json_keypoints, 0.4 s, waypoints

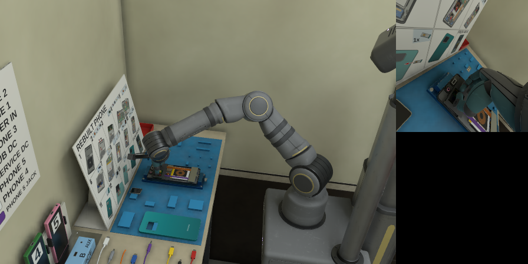R 541 -49 32, 1 2 -100, 5 -100 -2, 0, tips 15 30 90, 16 47 91, 5 37 60. Base. Camera 265 979 928, 12 -81 -57, -99 -16 3
{"arm": {"points": [539.4, -51.4, 151.6, 540.4, -39.5, 31.8, 541.5, -59.4, 31.5], "thumb": [14.7, 30.1, 90.1], "index": [15.7, 46.7, 91.4], "middle": [5.4, 37.1, 60.1]}, "base": [0.0, 0.0, 0.000]}

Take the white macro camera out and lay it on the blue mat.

{"arm": {"points": [539.2, -52.2, 158.8, 540.3, -40.2, 39.0, 541.3, -60.2, 38.7], "thumb": [15.1, 33.7, 88.5], "index": [15.6, 44.1, 90.1], "middle": [5.4, 37.1, 56.4]}}
